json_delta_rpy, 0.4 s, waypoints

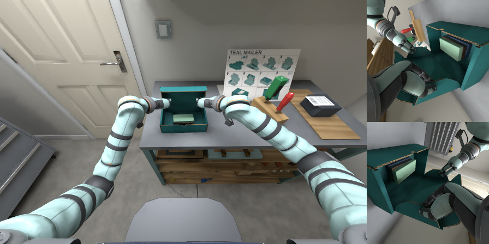R 563 -92 156, 86 -4 -51, 5 100 1, 0, tips 14 26 104, 17 37 103, 4 39 103. L 558 93 156, 85 10 -51, -12 99 0, 0, tips 14 -29 104, 18 -40 104, 4 -44 104. Base. Head 0 46. Camera 116 -1 546, 63 0 -78, 0 -100 0

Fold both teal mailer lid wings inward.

{"right": {"position": {"x": -3.0, "y": 2.4, "z": -11.8}, "rotation": {"roll": -0.5, "pitch": -5.4, "yaw": -0.5}, "thumb": {"thumb_x": 0.7, "thumb_y": 15.1, "thumb_z": -5.3}, "index": {"index_x": -0.9, "index_y": -10.2, "index_z": -5.5}, "middle": {"middle_x": -0.3, "middle_y": -0.6, "middle_z": -0.4}}, "left": {"position": {"x": -3.4, "y": -2.2, "z": -12.4}, "rotation": {"roll": 0.7, "pitch": -5.7, "yaw": 0.3}, "thumb": {"thumb_x": 2.1, "thumb_y": -11.6, "thumb_z": -3.9}, "index": {"index_x": -1.2, "index_y": 6.7, "index_z": -3.3}, "middle": {"middle_x": -0.9, "middle_y": -0.4, "middle_z": 0.2}}, "base": {"forward": 0.1, "left": 0.5, "turn_left": 0.0}, "head": {"pan": 0.9, "tilt": 0.0}}
